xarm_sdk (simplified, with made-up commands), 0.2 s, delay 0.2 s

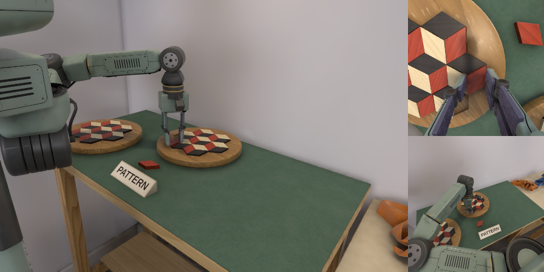R 634 30 910, 0 0 -100, -85 53 0, 33. Base. Camera 21 -563 1270, 73 56 -38, 62 -79 3
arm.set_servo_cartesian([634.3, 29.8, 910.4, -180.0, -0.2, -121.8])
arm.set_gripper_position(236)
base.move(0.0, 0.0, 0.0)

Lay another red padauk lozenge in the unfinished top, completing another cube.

arm.set_servo_cartesian([633.7, 30.2, 909.4, -180.3, 0.2, -121.8])
arm.set_gripper_position(343)
base.move(-0.2, -0.2, 0.0)
